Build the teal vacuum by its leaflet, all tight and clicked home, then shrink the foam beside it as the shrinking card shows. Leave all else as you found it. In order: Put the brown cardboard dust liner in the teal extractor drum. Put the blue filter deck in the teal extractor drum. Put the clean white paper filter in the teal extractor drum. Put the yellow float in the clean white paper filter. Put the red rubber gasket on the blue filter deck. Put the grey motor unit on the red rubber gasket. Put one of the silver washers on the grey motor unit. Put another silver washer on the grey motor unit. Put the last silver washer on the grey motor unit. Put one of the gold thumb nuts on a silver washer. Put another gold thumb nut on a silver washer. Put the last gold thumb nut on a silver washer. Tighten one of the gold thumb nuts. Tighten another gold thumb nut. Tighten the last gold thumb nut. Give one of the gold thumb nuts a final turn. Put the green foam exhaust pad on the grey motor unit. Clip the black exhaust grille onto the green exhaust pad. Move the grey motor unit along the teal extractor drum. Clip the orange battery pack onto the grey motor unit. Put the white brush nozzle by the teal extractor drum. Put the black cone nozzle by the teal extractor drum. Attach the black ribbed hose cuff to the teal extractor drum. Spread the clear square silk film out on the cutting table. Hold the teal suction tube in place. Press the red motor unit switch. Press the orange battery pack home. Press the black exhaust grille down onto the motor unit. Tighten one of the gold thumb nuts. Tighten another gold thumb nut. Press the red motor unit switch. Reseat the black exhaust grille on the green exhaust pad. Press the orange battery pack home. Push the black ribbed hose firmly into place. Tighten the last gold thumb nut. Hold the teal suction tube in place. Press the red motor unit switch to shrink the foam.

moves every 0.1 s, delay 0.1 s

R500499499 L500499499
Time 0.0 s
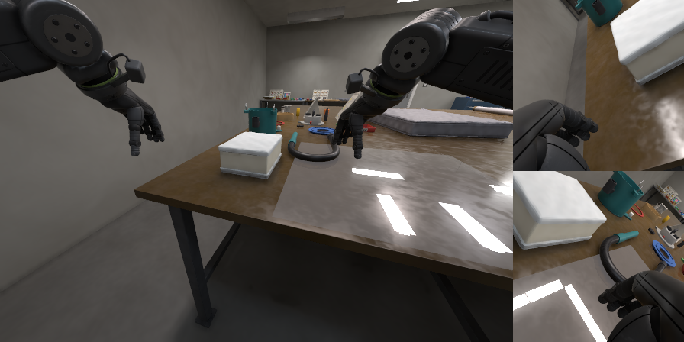C526 R552531346500600500496500600081t513490603i518589604m503589605r489590602l476588586e600514270 L441527340500600500504500400081t513510603i518411604m503410605r489410602l476412586e398510261 E498526

R500498499 L500498499
R500495499e499496501 L500495499e501496501
R500491499e500491501 L500491499e500491501
R500486499e500486501 L500485499e500486501
R500481499e500481501 L500481498e500481501
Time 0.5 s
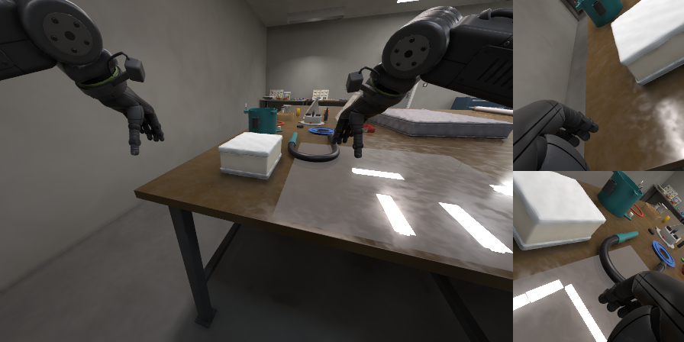C526 R552530346500600500496500600081t513490603i518589604m503589605r489590602l476588586e600513270 L441527340500600500504500400081t513510603i518411604m503410605r489410602l476412586e398510261 E498526

R500476499e499477501 L500476499e501477501
R500471499e498474501 L500471499e502474501
R500468498e497473501 L500468499e503473501
R500470498e498474501 L500470498e502474501
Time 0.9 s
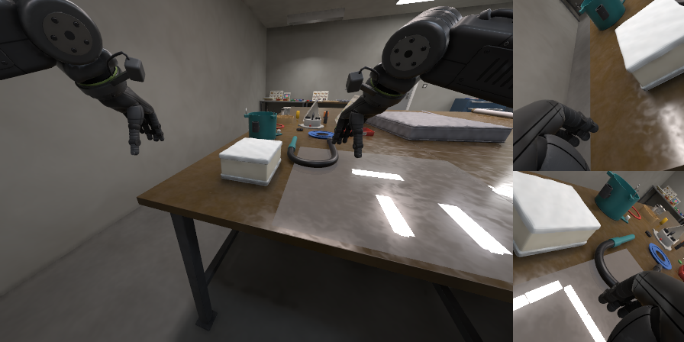C526 R552530346500600500496500600081t513490603i518589604m503589605r489590602l476588586e600513270 L441526340500600500504500400081t513510603i518411604m503410605r489410602l476412586e398510261 E498526

R500472499e499475501 L500473498e501475501
R500474499e499475501 L500474499e500475501
R500474499e499474501 L500474499e500475501
R500475499e500475501 L500475499e500475501
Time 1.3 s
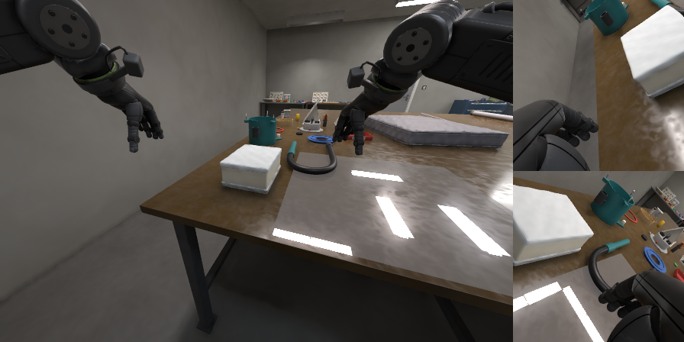C526 R552529346500600500496500600081t513490603i518589604m503589605r489590602l476588586e600513270 L441525340500600500504500400081t513510603i518411604m503410605r489410602l476412586e398510261 E498526

R500474499e500475501 L500474499e500475501
R500474499e500475501 L500474499e500475501
R500473499e499474501 L500473499e501474501
R500474499e499474501 L500474499e501474501
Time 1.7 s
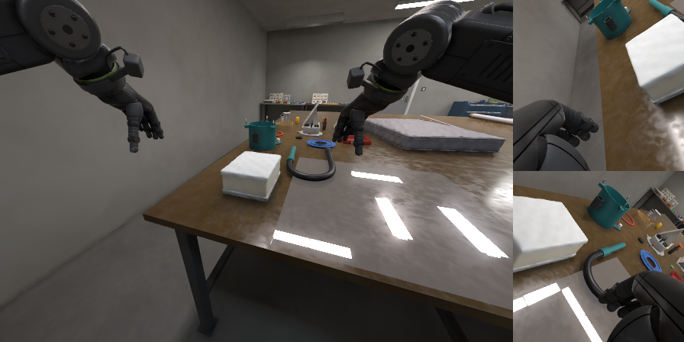C526 R552529346500600500496500600081t513490603i518589604m503589605r489590602l476588586e600513270 L441525340500600500504500400081t513510603i518411604m503410605r489410602l476412586e398510261 E498526

R500474499e500474501 L500474499e500474501
R500473499e500473501 L500473499e500473501
R500472499e500473501 L500472498e500473501
R500473498e500473501 L500473498e500473501
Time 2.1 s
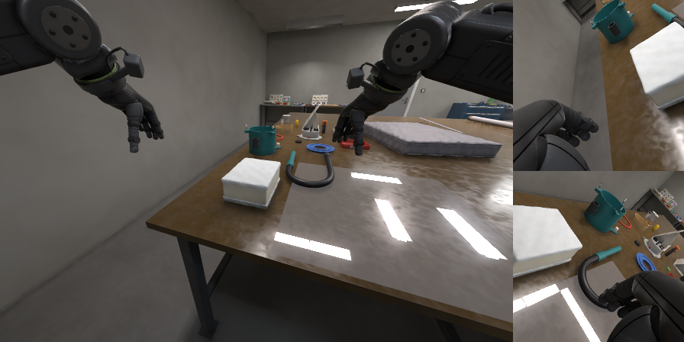C526 R552529346500600500496500600081t513490603i518589604m503589605r489590602l476588586e600513270 L441525340500600500504500400081t513510603i518411604m503410605r489410602l476412586e398510261 E498526

R500472498e499473501 L500472498e501473501
R500472498e499473501 L500472499e501473501
R500473499e499473501 L500473499e501474501
R500474499e499474501 L500473499e501474501
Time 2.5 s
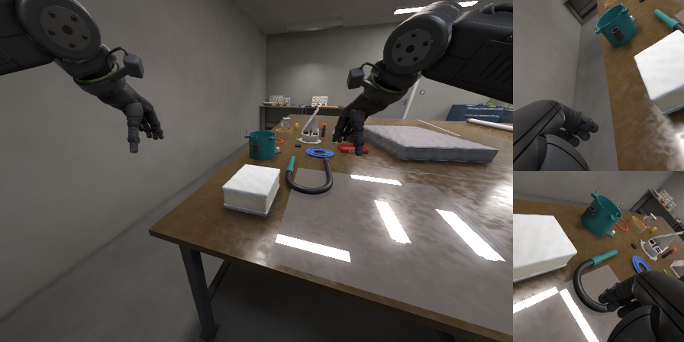C526 R552529346500600500496500600081t513490603i518589604m503589605r489590602l476588586e600513270 L441525340500600500504500400081t513510603i518411604m503410605r489410602l476412586e398510261 E498526

R500474499e499474501 L500474499e501475501
R500473499e499475501 L500474499e501475501
R500474499e499475501 L500474498e500475501
R500474498e500475501 L500474498e500475501
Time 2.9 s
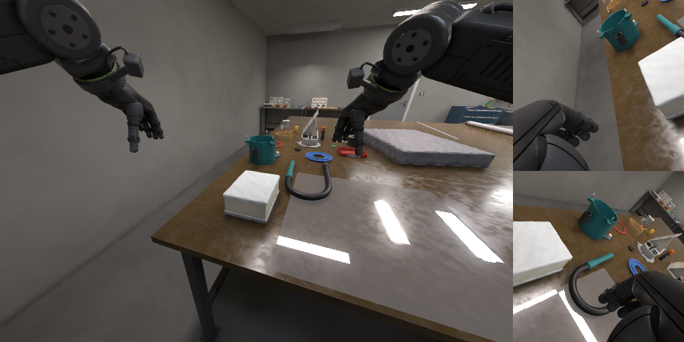C526 R552529346500600500496500600081t513490603i518589604m503589605r489590602l476588586e600513270 L441525340500600500504500400081t513510603i518411604m503410605r489410602l476412586e398510261 E498526

R500474498e500475501 L500474499e500474501
R500474498e500474501 L500474499e500474501
R500474499e499474501 L500474499e500474501
R500474499e499474501 L500474498e500474501
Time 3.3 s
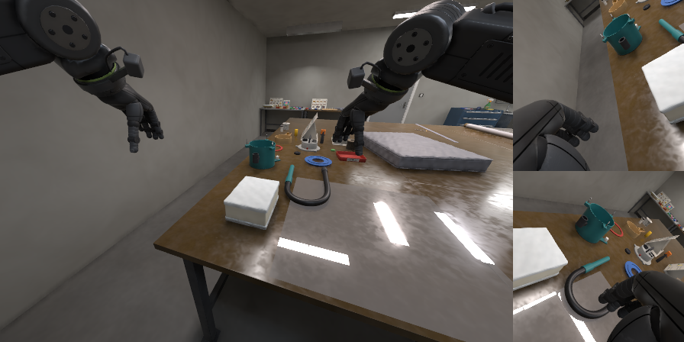C526 R552529346500600500496500600081t513490603i518589604m503589605r489590602l476588586e600513270 L441525340500600500504500400081t513510603i518411604m503410605r489410602l476412586e398510261 E498526

R500476499e500475501 L500476498e499475501
R500480499e501477501 L500480498e498476501
R500485499e501482501 L500485499e499482501
R500491499 L500490499e500489501
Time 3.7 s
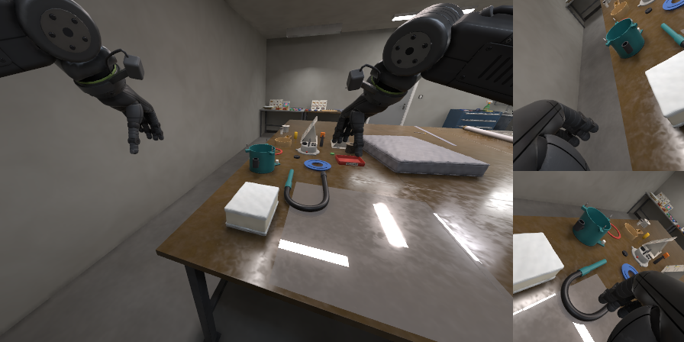C526 R552530346500600500496500600081t513490603i518589604m503589605r489590602l476588586e600513270 L441526340500600500504500400081t513510603i518411604m503410605r489410602l476412586e398510261 E498526

R500495498 L500495499
hold
hold
hold
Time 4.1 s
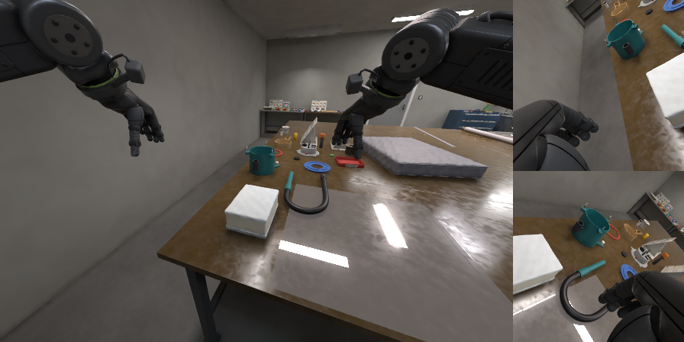C526 R552531346500600500496500600081t513490603i518589604m503589605r489590602l476588586e600514269 L441527340500600500504500400081t513510603i518411604m503410605r489410602l476412586e398510261 E498526

hold
R500499499 B501503498
B501507495
B502511493
B503515491
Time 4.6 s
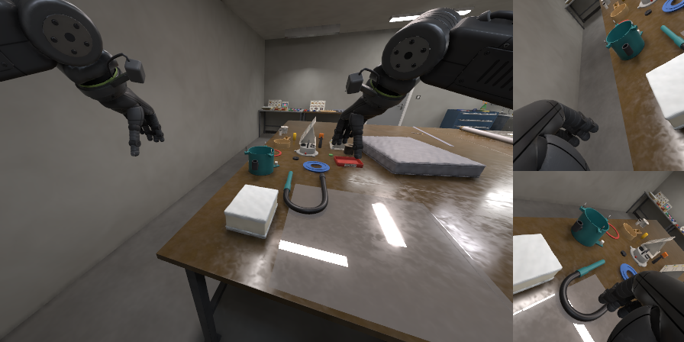C526 R552531346500600500496500600081t513490603i518589604m503589605r489590602l476588586e600514270 L441527340500600500504500400081t513510603i518411604m503410605r489410602l476412586e397510260 E498526

B503518488
B504522486
B505526484
B505529481
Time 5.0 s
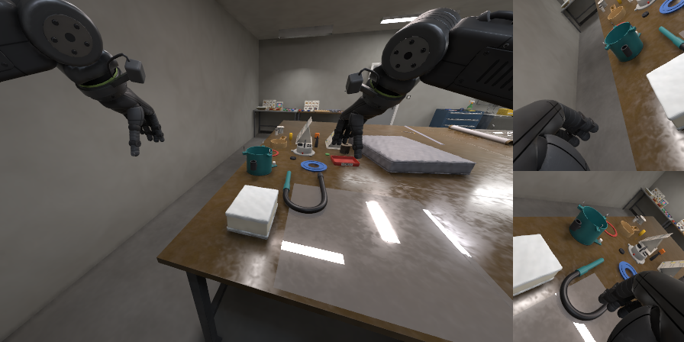C526 R552531346500600500496500600081t513490603i518589604m503589605r489590602l476588586e601514270 L441527340500600500504500400081t513510603i518411604m503410605r489410602l476412586e398510260 E498526

B506532479
B507536477
B507539475
B508542472
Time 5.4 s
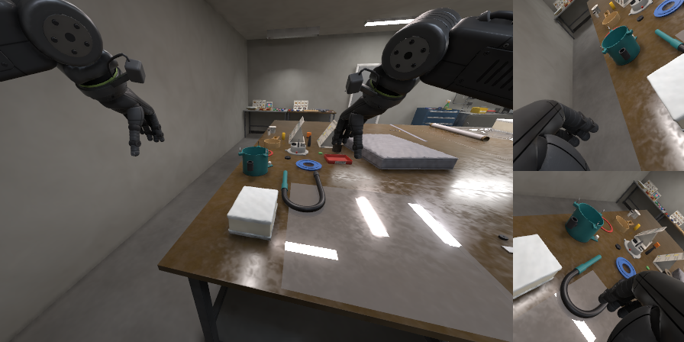C526 R552531346500600500496500600081t513490603i518589604m503589605r489590602l476588586e601514270 L441527340500600500504500400081t513510603i518411604m503410605r489410602l476412586e399510260 E498526

B509545470
B510548469
B510551468
B511554466
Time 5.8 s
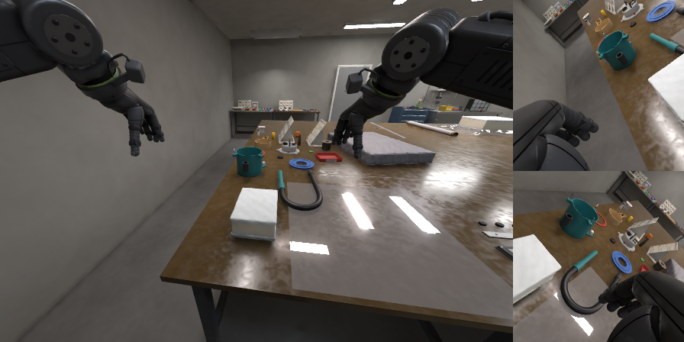C526 R552531346500600500496500600081t513490603i518589604m503589605r489590602l476588586e602514271 L441527340500600500504500400081t513510603i518411604m503410605r489410602l476412586e400510259 E498526

B511556463
B512558462
B512560461
B513562460
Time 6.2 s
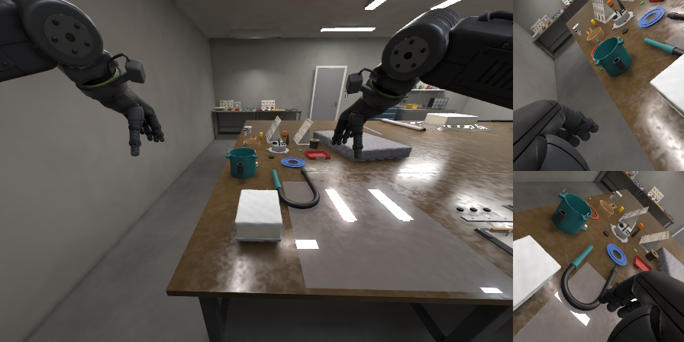C526 R552531346500600500496500600081t513490603i518589604m503589605r489590602l476588586e603514271 L441527340500600500504500400081t513510603i518411604m503410605r489410602l476412586e400510259 E498526

B513563459
B514565457
B514567456
B515568456
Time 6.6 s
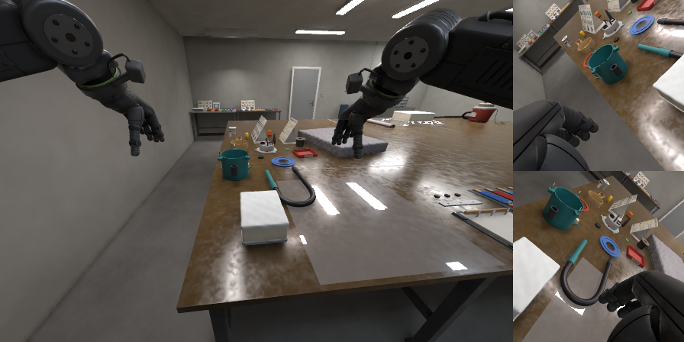C526 R552531346500600500496500600081t513490603i518589604m503589605r489590602l476588586e603514271 L441527340500600500504500400081t513510603i518411604m503410605r489410602l476412586e401510259 E498526

B515569456
B515570455
B515570454
B515570454
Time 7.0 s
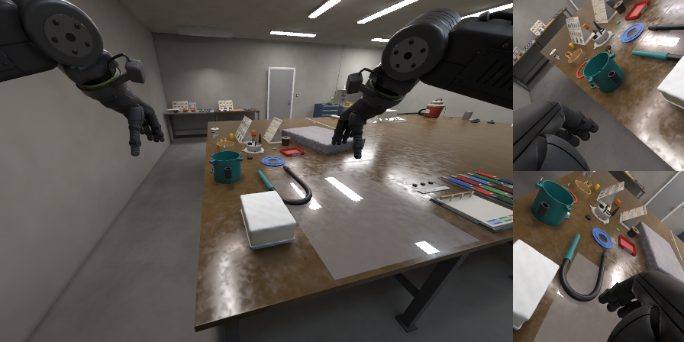C526 R552531346500600500496500600081t513490603i518589604m503589605r489590602l476588586e603514271 L441527340500600500504500400081t513510603i518411604m503410605r489410602l476412586e401510259 E498526

B515571454
B515571454
B515570454
B515570454
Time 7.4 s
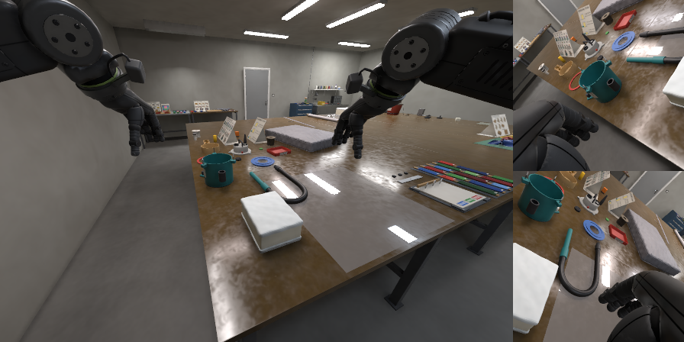C526 R552531346500600500496500600081t513490603i518589604m503589605r489590602l476588586e603514271 L441527340500600500504500400081t513510603i518411604m503410605r489410602l476412586e401510259 E498526

B514570455
B514569455
B514567456
B514566457
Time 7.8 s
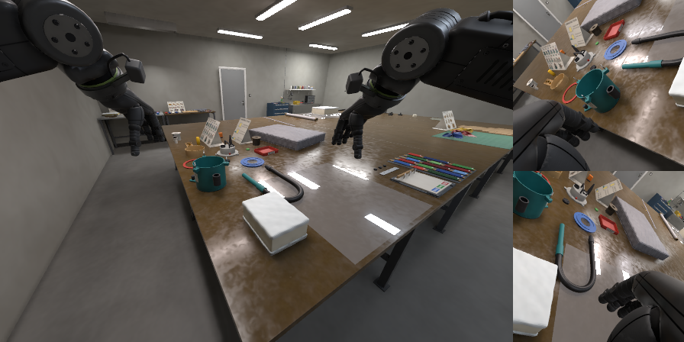C526 R552531346500600500496500600081t513490603i518589604m503589605r489590602l476588586e601514270 L441527340500600500504500400081t513510603i518411604m503410605r489410602l476412586e398510261 E498526

B514565458
B514563459
B513562460
B512560461
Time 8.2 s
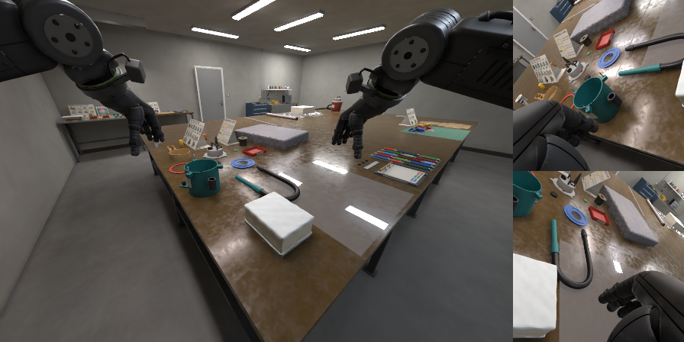C526 R552531346500600500496500600081t513490603i518589604m503589605r489590602l476588586e603514271 L441527340500600500504500400081t513510603i518411604m503410605r489410602l476412586e401510259 E498526

B512557462
B511555464
B510553466
B510550468
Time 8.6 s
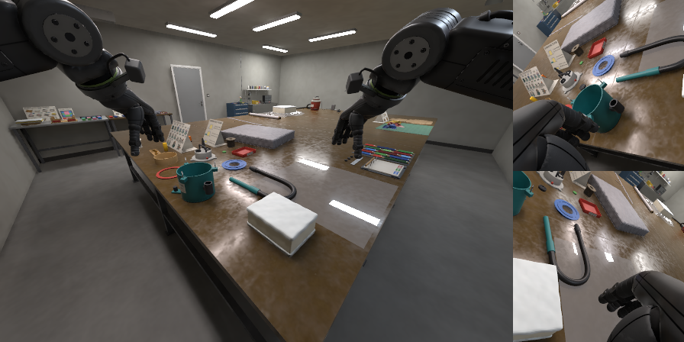C526 R552531346500600500496500600081t513490603i518589604m503589605r489590602l476588586e603514271 L441527340500600500504500400081t513510603i518411604m503410605r489410602l476412586e400510259 E498526

B510547469
B509545471
B508542473
B507538475
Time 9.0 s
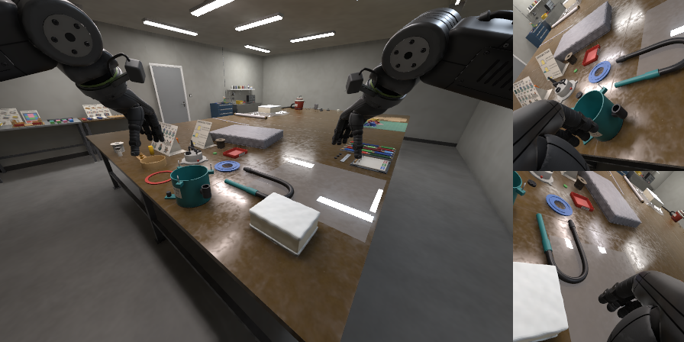C526 R552531346500600500496500600081t513490603i518589604m503589605r489590602l476588586e602514270 L441527340500600500504500400081t513510603i518411604m503410605r489410602l476412586e400510259 E498526

B507535477
B506532480
B505528482
B504524484
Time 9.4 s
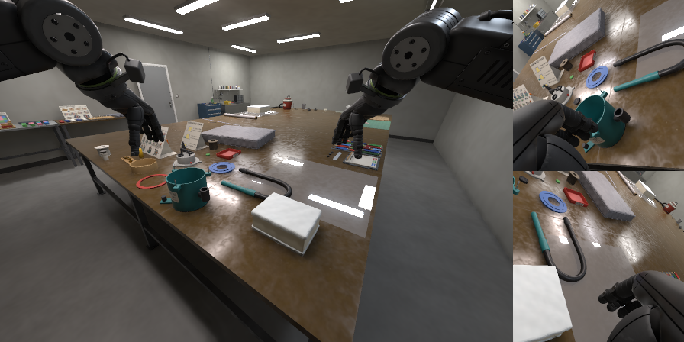C526 R552531346500600500496500600081t513490603i518589604m503589605r489590602l476588586e602514270 L441527340500600500504500400081t513510603i518411604m503410605r489410602l476412586e399510260 E498526

B504521486
B503518489
B503514491
B502510493
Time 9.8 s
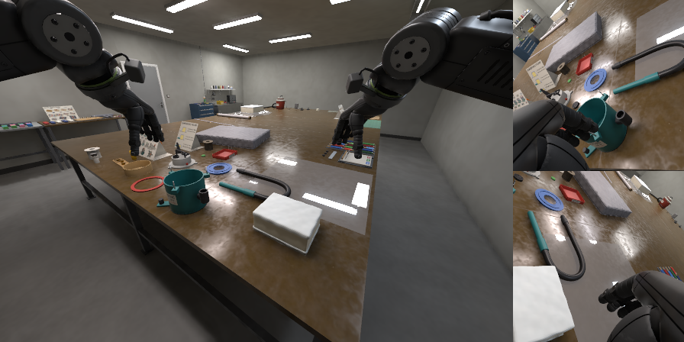C526 R552531346500600500496500600081t513490603i518589604m503589605r489590602l476588586e601514270 L441527340500600500504500400081t513510603i518411604m503410605r489410602l476412586e399510260 E498526

B501506496
hold
B501503499
B503506497
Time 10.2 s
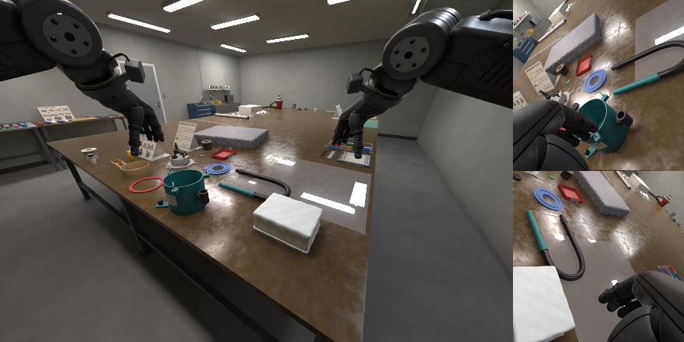C526 R552531346500600500496500600081t513490603i518589604m503589605r489590602l476588586e601514269 L441527340500600500504500400081t513510603i518411604m503410605r489410602l476412586e398510261 E498526

B505511495
B506516494
B508521492
B511526490
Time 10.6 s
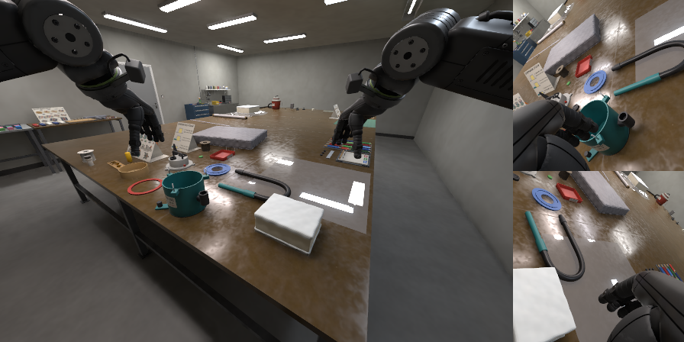C526 R551531346500600500496500600081t513490603i518589604m503589605r489590602l476588586e600514270 L440527340500600500504500400081t513510603i518411604m503410605r489410602l476412586e398510260 E498526

B513530488
B514534486
B516538484
B518542483
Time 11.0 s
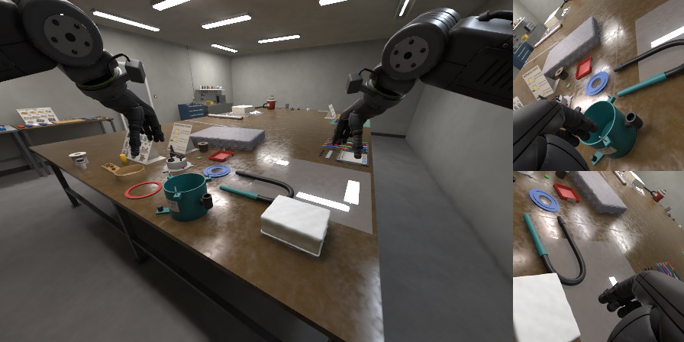C526 R552531346500600500496500600081t513490603i518589604m503589605r489590602l476588586e600514270 L441527340500600500504500400081t513510603i518411604m503410605r489410602l476412586e397510261 E498526

B519546482
B520549480
B522552479
B524555478
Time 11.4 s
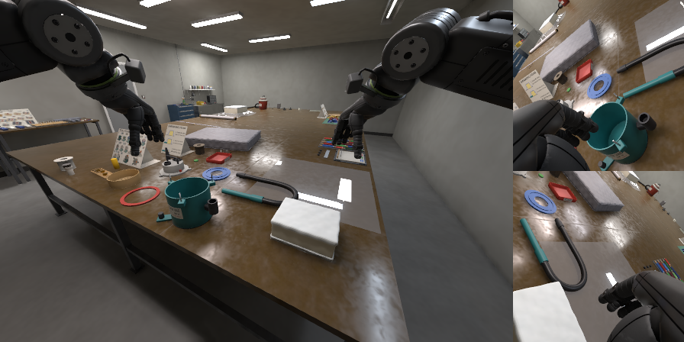C526 R552531346500600500496500600081t513490603i518589604m503589605r489590602l476588586e603514270 L441527340500600500504500400081t513510603i518411604m503410605r489410602l476412586e400510259 E498526

B525558476
B526560475
B527562475
B528564474
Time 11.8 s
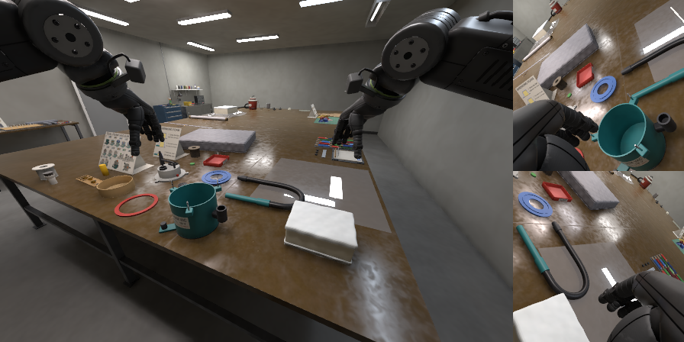C526 R552531346500600500496500600081t513490603i518589604m503589605r489590602l476588586e603514270 L441527340500600500504500400081t513510603i518411604m503410605r489410602l476412586e401510259 E498526

B528565473
B528566473
B529567473
B529568473
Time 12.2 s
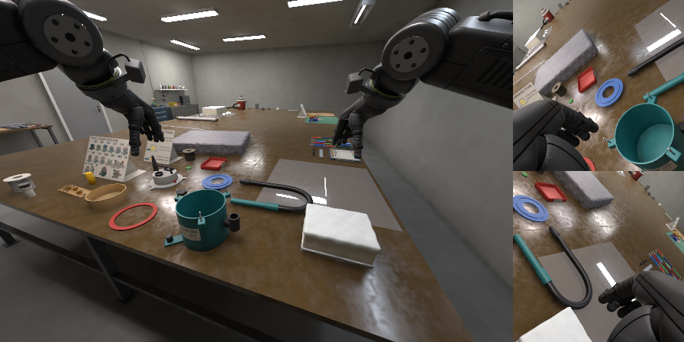C526 R552531346500600500496500600081t513490603i518589604m503589605r489590602l476588586e603514269 L441527340500600500504500400081t513510603i518411604m503410605r489410602l476412586e401510259 E498526

B529568472
B529568472
B529567473
B529566473
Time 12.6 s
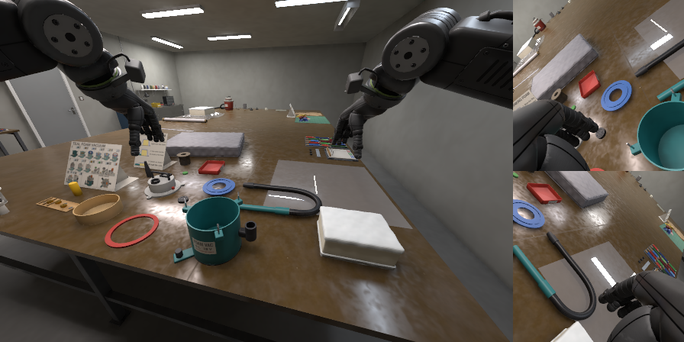C526 R552531346500600500496500600081t513490603i518589604m503589605r489590602l476588586e604514269 L441527340500600500504500400081t513510603i518411604m503410605r489410602l476412586e401510259 E498526

B528565474
B527564474
B527561475
B526559476
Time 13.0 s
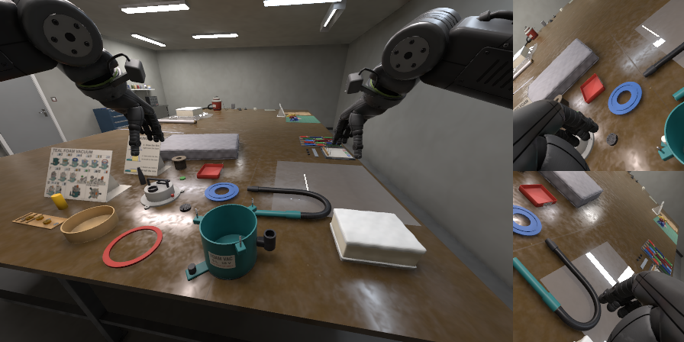C526 R552531346500600500496500600081t513490603i518589604m503589605r489590602l476588586e603514269 L441527340500600500504500400081t513510603i518411604m503410605r489410602l476412586e401510258 E498526

B524557477
B523554478
B522551479
B520548481
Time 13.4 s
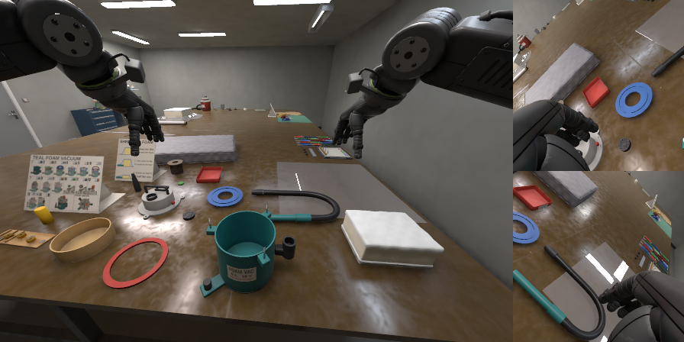C526 R552531346500600500496500600081t513490603i518589604m503589605r489590602l476588586e603514269 L441527340500600500504500400081t513510603i518411604m503410605r489410602l476412586e401510259 E498526

B519545482
B517541483
B515537485
B514533487
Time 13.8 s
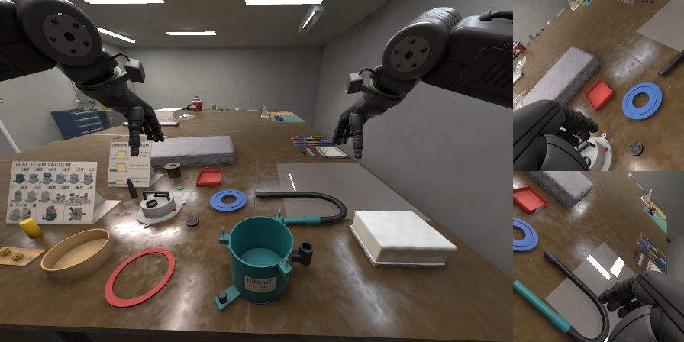C526 R552531346500600500496500600081t513490603i518589604m503589605r489590602l476588586e603514269 L441527340500600500504500400081t513510603i518411604m503410605r489410602l476412586e400510259 E498526

B512528488
B510524490
B508519492
B506515494
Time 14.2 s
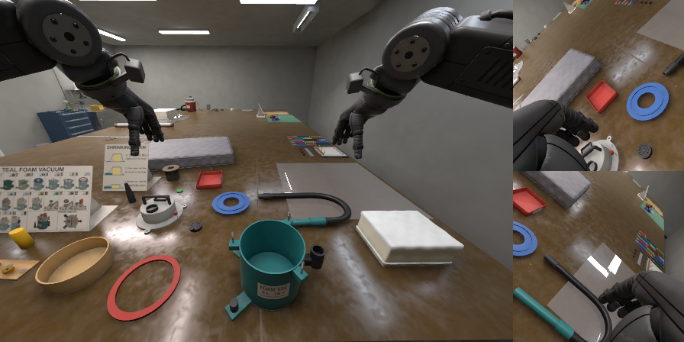C526 R552531346500600500496500600081t513490603i518589604m503589605r489590602l476588586e602514269 L441527340500600500504500400081t513510603i518411604m503410605r489410602l476412586e399510260 E498526

B504510496
B502505498
hold
hold
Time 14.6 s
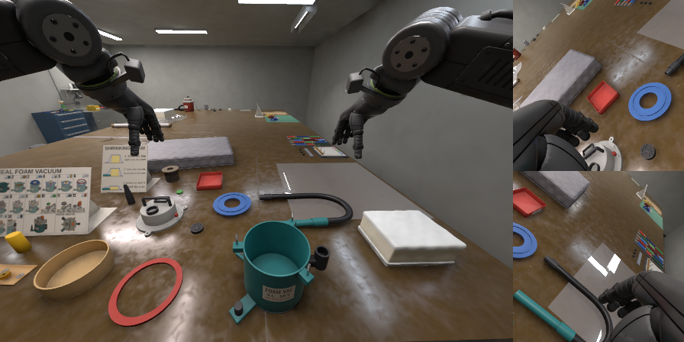C526 R552531345500600500496500600081t513490603i518589604m503589605r489590602l476588586e601514269 L441527340500600500504500400081t513510603i518411604m503410605r489410602l476412586e398510260 E498526

hold
hold
hold
E502501
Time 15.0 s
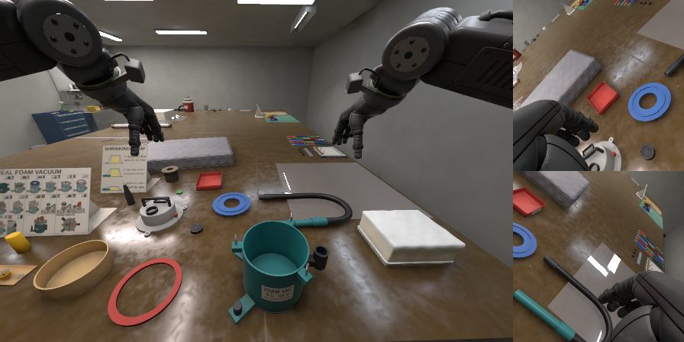C526 R552531346500600500496500600081t513490603i518589604m503589605r489590602l476588586e600514270 L441527340500600500504500400081t513510603i518411604m503410605r489410602l476412586e398510261 E498526

E519510
E549526
E581543
E602553
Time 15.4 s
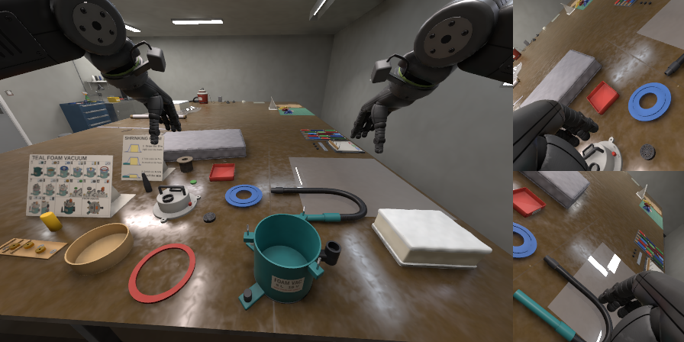C529 R565529339500600500508500600081t513490603i518589604m503589605r489590602l476588586e605512258 L454525346500600500492500400081t513510603i518411604m503410605r489410602l476412586e402509273 E505529

E603554
E583544
hold
hold
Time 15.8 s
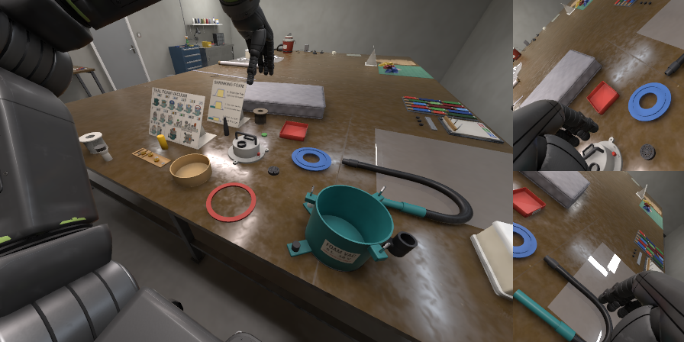C542 R605524305500600500547500588081t513490603i518589604m503589605r489590602l476588586e608507215 L506521356500600500453500412081t513510603i518411604m503410605r489410602l476412586e429504309 E528542

hold
hold
hold
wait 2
Lt515506498i500502501m500509500r500506500l500506503
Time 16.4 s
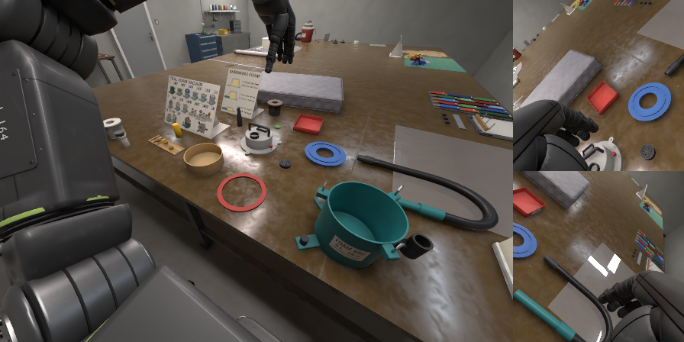C543 R608524300500600500551500586081t513490603i518589604m503589605r489590602l476588586e607507210 L512520356500600500449500414081t513510603i518411604m503410605r489410602l476412586e433504313 E531543

Lt518506497m500512500r500515502l499510505
Lt518505497m500511500r500515502l496515506
Lt518501496r500513501l497516505
Lt517500496r500508499l498516503
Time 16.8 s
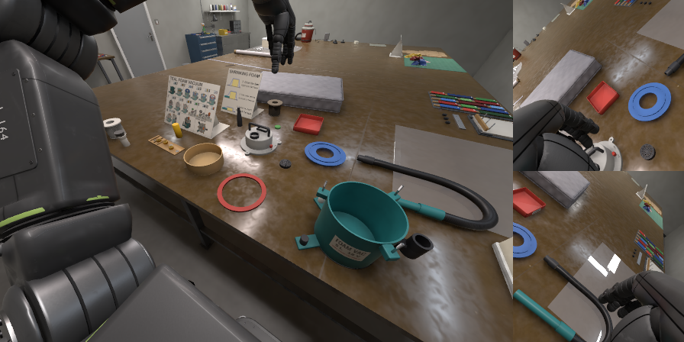C543 R608524300500600500551500586081t513490603i518589604m503589605r489590602l476588586e607507210 L512520356500600500449500414081t531516600i518413605m503422605r489424604l474425591e433504313 E531543

Lt517499495m500501500r500506498l501515502
Lt514499495l503515500
Lt516499493l504514499
Lt515498492l505514498
